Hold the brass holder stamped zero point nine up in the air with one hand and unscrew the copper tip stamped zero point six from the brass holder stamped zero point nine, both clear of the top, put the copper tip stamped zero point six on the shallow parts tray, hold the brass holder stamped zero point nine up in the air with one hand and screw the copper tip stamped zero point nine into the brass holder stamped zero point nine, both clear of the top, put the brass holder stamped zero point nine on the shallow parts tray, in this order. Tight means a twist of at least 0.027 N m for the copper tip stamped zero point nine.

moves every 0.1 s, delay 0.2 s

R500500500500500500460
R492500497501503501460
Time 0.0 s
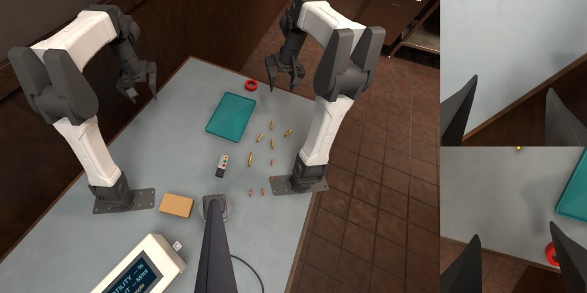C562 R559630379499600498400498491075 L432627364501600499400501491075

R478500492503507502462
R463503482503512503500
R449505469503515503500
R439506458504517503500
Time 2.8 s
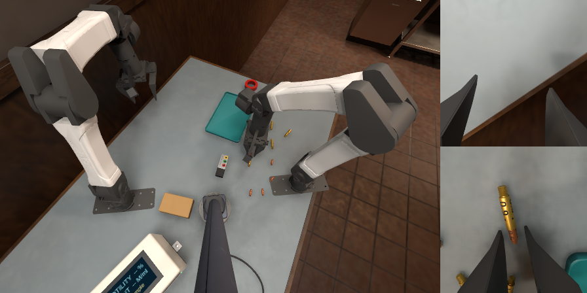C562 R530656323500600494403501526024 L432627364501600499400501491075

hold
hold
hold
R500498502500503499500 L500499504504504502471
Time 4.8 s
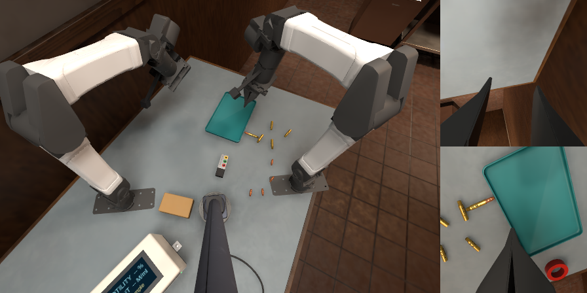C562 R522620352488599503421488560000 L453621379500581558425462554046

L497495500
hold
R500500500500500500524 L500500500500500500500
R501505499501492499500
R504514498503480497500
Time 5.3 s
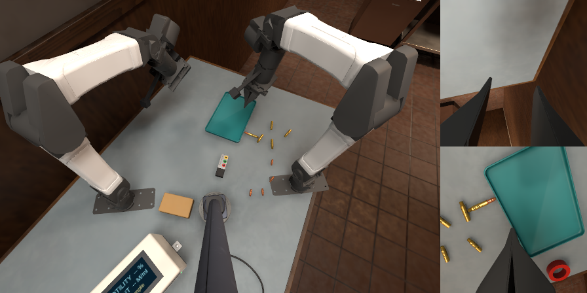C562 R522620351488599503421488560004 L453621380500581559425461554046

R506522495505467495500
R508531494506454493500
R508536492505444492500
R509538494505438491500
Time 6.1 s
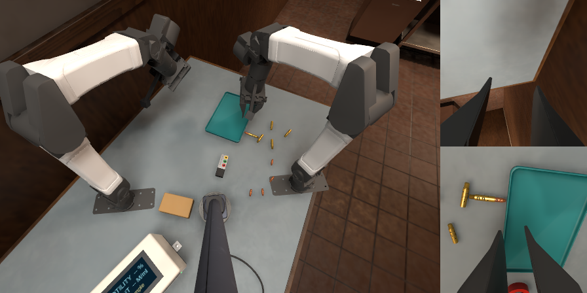C562 R524632347495600501400495495024 L453621380500581559425461554046

R512538507500433492500
R510537508500434492500
R508535508499438493500
R506531507498446494500
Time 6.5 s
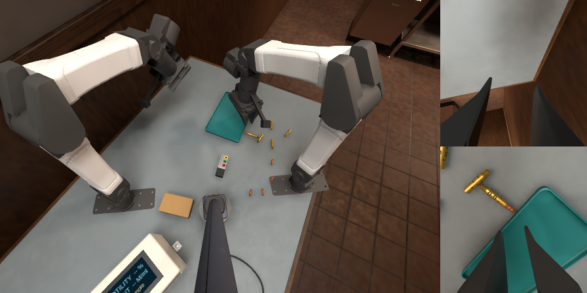C562 R527641346501600499418500443024 L453621380500581559425461554046

R506526505498456495500
R505521503498468495500
R505517502499478496500
hold
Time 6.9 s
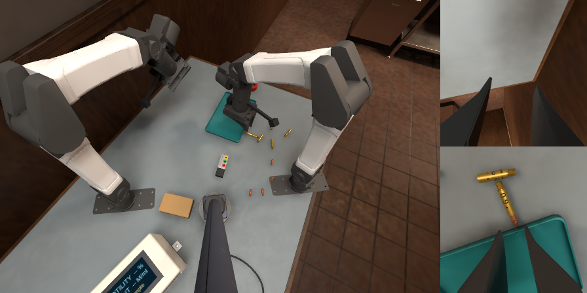C562 R528647347505600498449501414024 L453621380500581559425461554046

hold
hold
R502508501
R504514501501498498500
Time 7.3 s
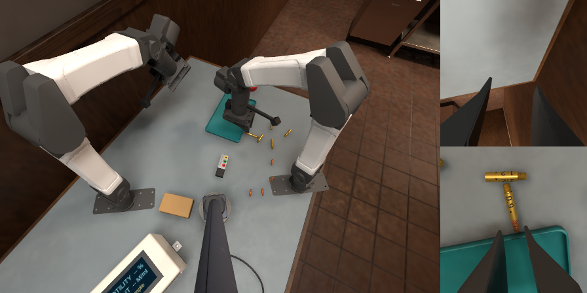C562 R528649347507600499457502410024 L453621380500581559425461554046

R505521501501499498500
R507526500
R507527500
R506524500500499498500
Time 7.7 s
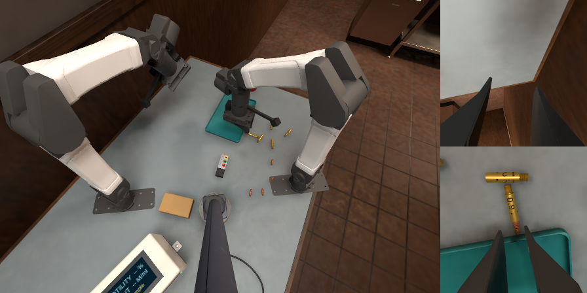C562 R529651347507600499457502410024 L453621380500581559425461554046

R505519501500499498500
R504514502500499498500
hold
hold
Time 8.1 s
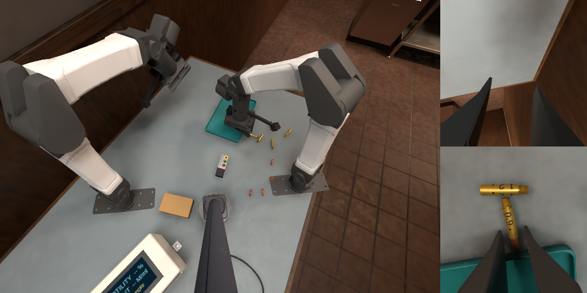C562 R530656346508600498457502410024 L453621380500581559425461554046

R503509502500499498476
hold
R504509502
hold
R504499503 L503496503504503501500
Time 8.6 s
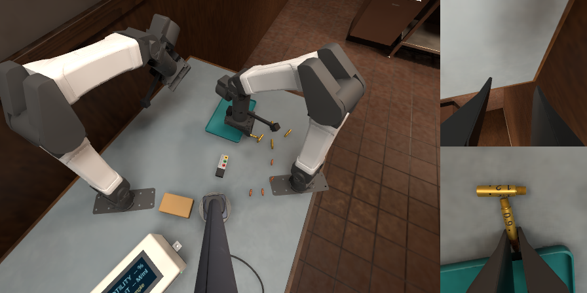C562 R530656345507600497456500410009 L453621380500581559425461554046

R504483502501500498500 L508490509510509503500
R503468501501504499500 L515484514516515505500
R501457501501510500500 L523479517522522508500
R495446505503520503500 L531472517526527509500
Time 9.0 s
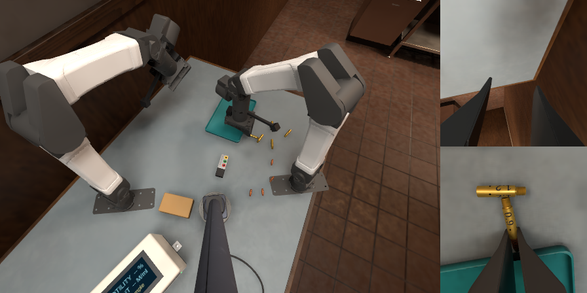C562 R531655345508600496456500410009 L454622381501579561428459555046

R492441507504531505500 L536466518530530510500
R491444508503541505500 L539463516532532510500
R491453509501547504500 L541463513533533509500
R490460510500551505500 L543463509533534509500
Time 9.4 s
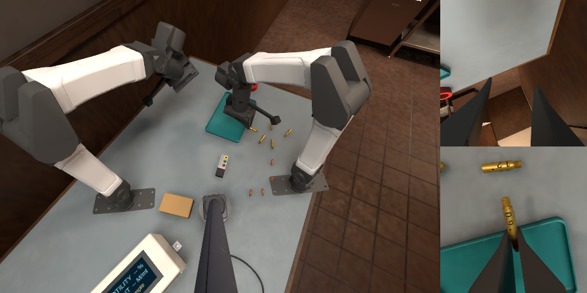C562 R528642349504600499441502419009 L462618383512568573446443562046

R489465512499553506500 L545463506533534509500
R489468514499554507500 L547462503533534509500
R488470517498554507500 L546462499534534509500
R489472519498554508500 L545462495535534510500
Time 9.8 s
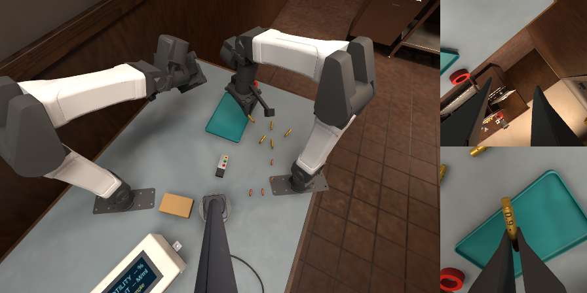C562 R525631354498600503413499450009 L472614384529551581470425559046

R489474521497553509500 L542463492535533510500
R491474522497553510500 L541463489536533509500
R492473524497553510500 L541463486537533509500
R493472526497554511500 L539467485536533509500
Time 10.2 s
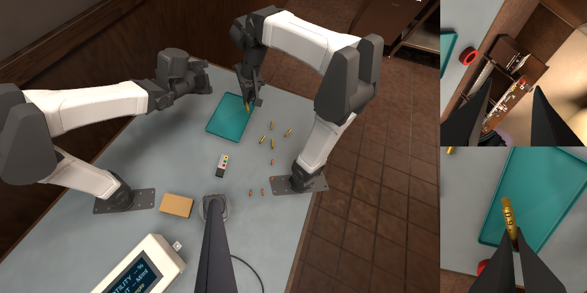C562 R523623361492599507401492493009 L482609382548536580493410544046

R494471528496554512500 L535476486535532510500
R495469529496553512500 L532479485535530510500
R495468530495553513500 L530479482536529510500
R496467530495551513500 L531481477537528510500
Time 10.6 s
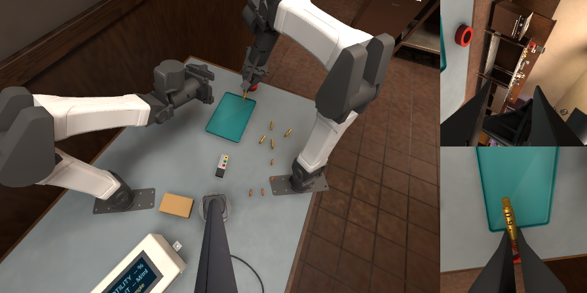C562 R523615369486598514409482536009 L491606379566521573510402519046

R496469527495548514500 L533483472537527510500
R495468520496542514500 L535481472535524508500
R492466511499535513500 L537477478533521505500
R490471503500526510500 L536479487527516503500
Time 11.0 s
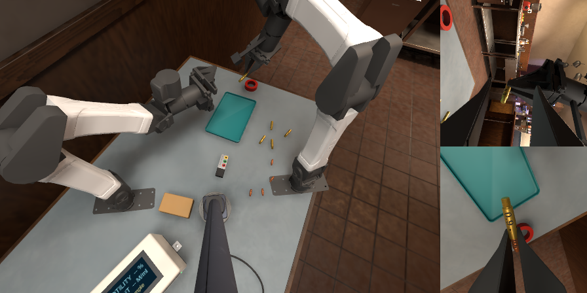C562 R523606377482596521433473570009 L498602373580508560519403488046

R491481495500517506500 L534486494
R494487492500510503500 L529491499512508501500
R495490491500506501500 L521488500508505499500
L514486500
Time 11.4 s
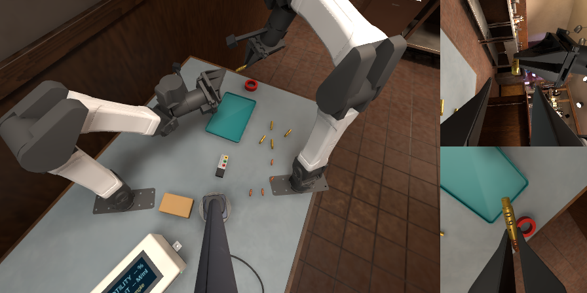C562 R521602379481595523450470581009 L506601371586502551521407469046

R500494493
hold
L510495503504503500500
L514499509505506503500
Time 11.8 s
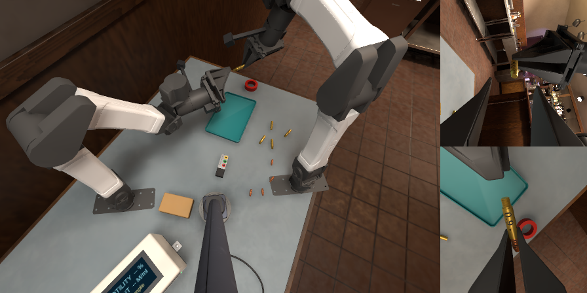C562 R520602378481595523451471582009 L508600371587500550520408467046

L522501514505508504500
L529503515504508504500
R502494495501501500500 L530504514503506504486
L526505513501502503500
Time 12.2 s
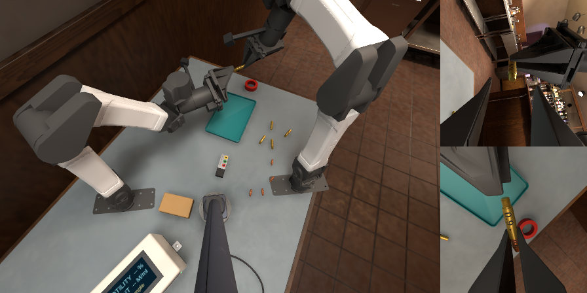C562 R520602378481595523451471582009 L512599373589500546519409463046

L520505510
hold
hold
L507504503500499502500
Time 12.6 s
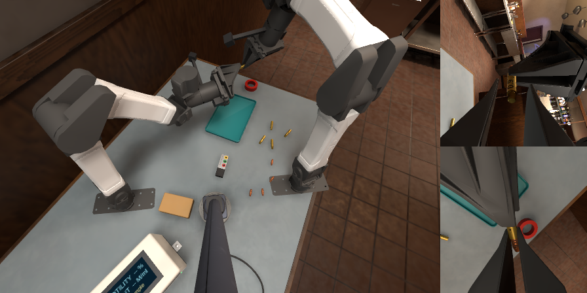C562 R520602378481595523452471582009 L517599376590500544519410461032

hold
hold
hold
L505504503500500502468
hold
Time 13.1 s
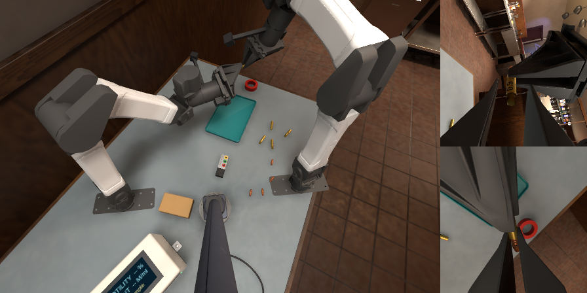C562 R520602378481595523451471582009 L518599376589500545520410461032

hold
hold
hold
hold
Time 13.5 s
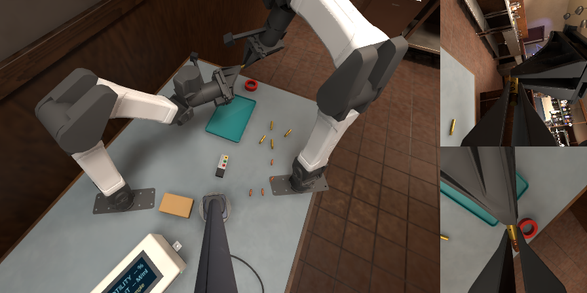C562 R520602378481595523452471582009 L518599377589501545520410462008

R501494495501501500521
hold
hold
hold
R502494497502500501500
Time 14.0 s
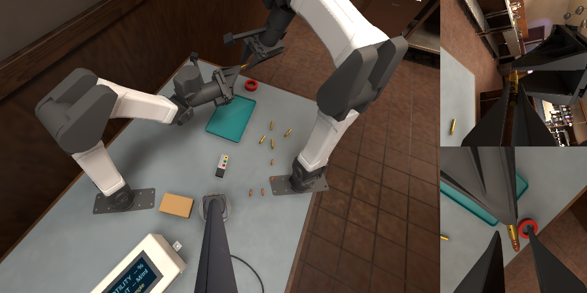C562 R520602378481595523452471582030 L518600377589501545521410462008

R503495501503498503500
R506496503503498504500
R508498505
R508498505503498504500
R506497504
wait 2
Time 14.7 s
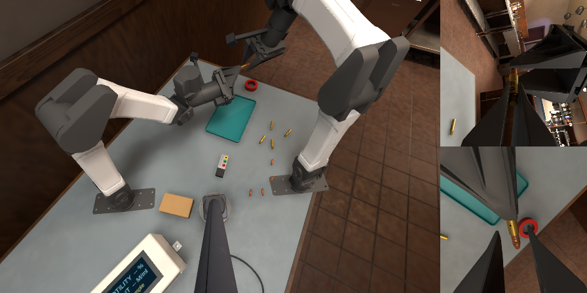C562 R522603379480595523452470583030 L518600377589501545521410462008

hold
R500494499503498503470
R500494499
hold
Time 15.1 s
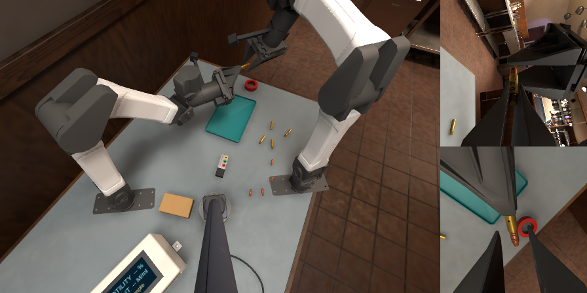C562 R522603380479595523452470582027 L518600377589501545521410462008

hold
R499493501505499504500 L504500503489499495500
R497491505508500506500 L501499502469498486500
R495489508513499508500 L501499500447497476500
R494486509517498510500 L501500497428496468500
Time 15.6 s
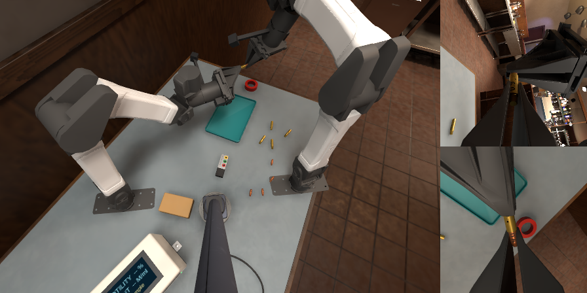C562 R522603380479595524452469582007 L518600377589502545520409463008

R492483509521497512500 L500499493415497464500
R493481510525497514500 L499498491409497461500
R493481511527497515500 L501504491404498460500
R493482512529497516500 L504515491401498461500
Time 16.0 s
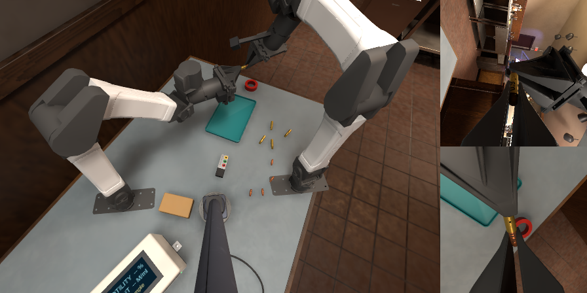C562 R522603380474591532454459579007 L518600377589503545496401514008

R492483513529497516500 L507519489400500462500
R492482512530498517500 L507517487399501461500
R493480510531498517500 L508511486400502460500
R495480507532497516500 L510503485402504458500
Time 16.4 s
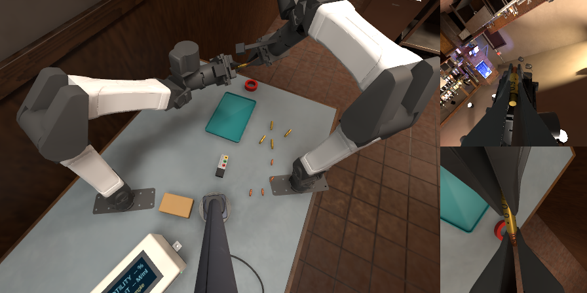C562 R522602381464580548462440570007 L517598378589505545465445575008

R495480505533496515500 L510498485403506457500
R496479503533495514500 L508494486404506456500
R496480502531494513500 L506495487404506456500
R496482501529495512500 L503499488403505456500
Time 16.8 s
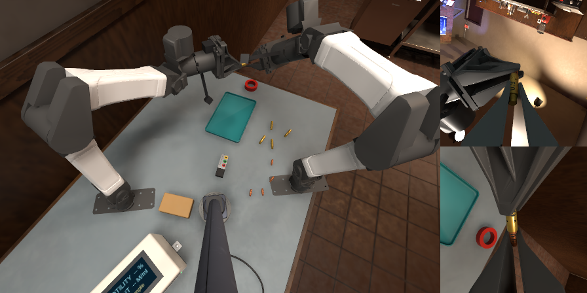C562 R522601382456562565473422557007 L518598378590505543457528586009

R497484500527495511500 L501500490403505456500
R498487499524495510500 L499500493404504456500
R498492496519495508500 L499504493411504460500
R499498495514496506500 L502511492424503467500
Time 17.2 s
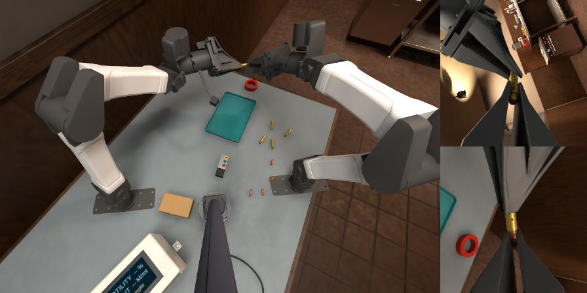C562 R522600382450543575481410539007 L518599378591503540481592535008

R499499495510497504523 L503512493441502476500
L503511493
L503507496476502490500
R500493498506498501500
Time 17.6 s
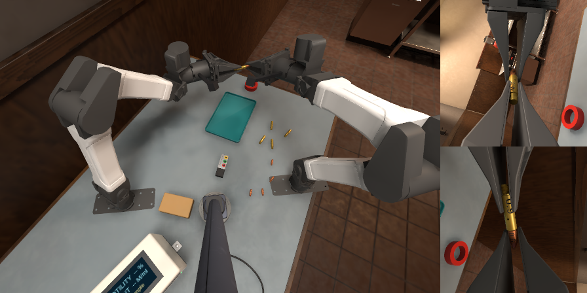C562 R522602381447534578485406531029 L519601376592503538509595470008

R500497498502498498514 L501498496506502500500
R500506497497499494500 L497491494530504511500
R501511496491499490500 L495489494554505521500
R502513495486499488500 L494489497572505530500
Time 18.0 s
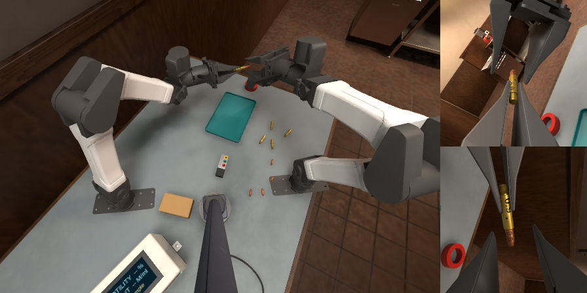C562 R522601381446531578486405528044 L518601376592502538514591460008

R503510495483500487500 L495484500585505536500
R503510495480500486500 L496478503594504538500
R503514491477499485500 L497479505597503540500
R504517489474499484500 L497483507597501541500
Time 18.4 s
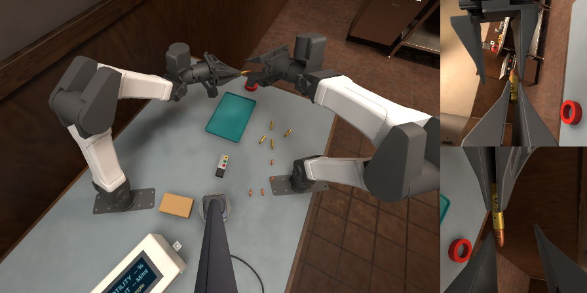C562 R522602380448541575479409536044 L518603375593506536490599509008

R505517487472500483500 L496492508596501543500
R506516485471500482500 L495500507594501544500
R506514484471500481500 L493497508594500544500
R507513483471499481500 L491488508596498542500
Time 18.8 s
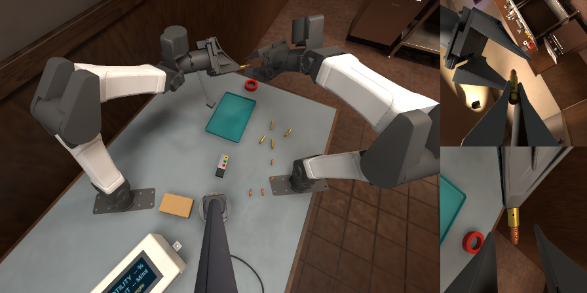C562 R522603380454560566470420552044 L518600376592506538464554576008

R507513483471499481500 L491482507597497541500
R507512483472499482500 L493476506599497541500
R507511485473499483500 L496475507600499540500
R506509486475499484500 L499480506600500541500
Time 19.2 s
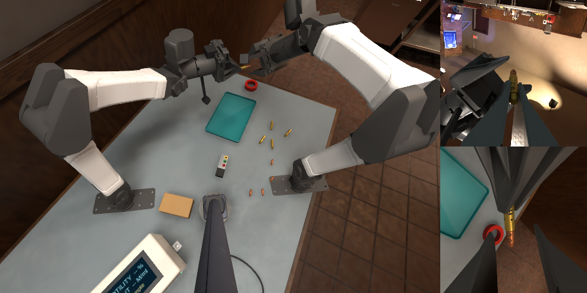C562 R522603380462578551461437567044 L518601376590508542461472588008

R505507488477500485486 L500484504599500542500
R505506490479501487500 L501486500599500541500
R503505492483501490500 L501493500590501538500
R502504496487501492500 L498507502574501534500
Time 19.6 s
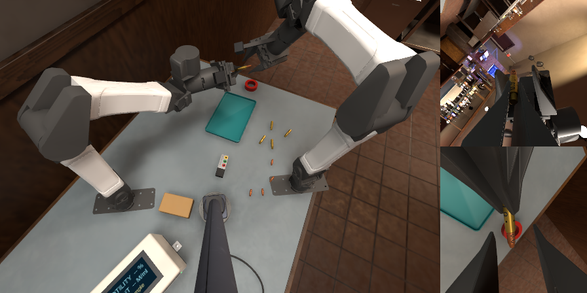C562 R522603380472589535455456577030 L518599377589504544486408536008

R502503498 L497513502554501526500
R501503499 L496508501536501517500
L497501501
hold
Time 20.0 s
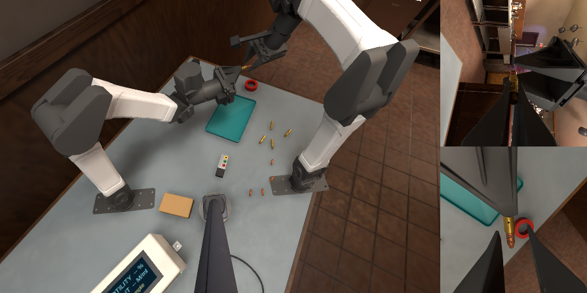C562 R522603380477594526453466581030 L518602377589503545516404476008

L499498500509501502500
R499502499498501498500
R499501500 L499503500
hold
